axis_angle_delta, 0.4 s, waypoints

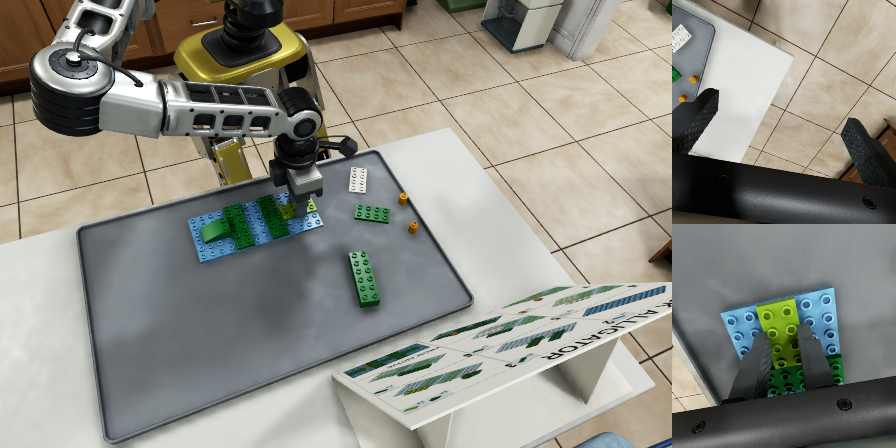R 373 -140 30, 0 0 -100, 97 -23 0, 25. L 346 247 330, 0 0 -100, 0 100 0, 110. Base. Camera 835 -447 711, -45 40 -80, 59 80 6

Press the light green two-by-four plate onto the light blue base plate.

right position: 0.0 0.0 0.1; gripper: 4.0
left position: 0.1 0.0 0.1; rotation: 0.12 0.99 0.02 0.1
base: 0.0 0.0 0.0
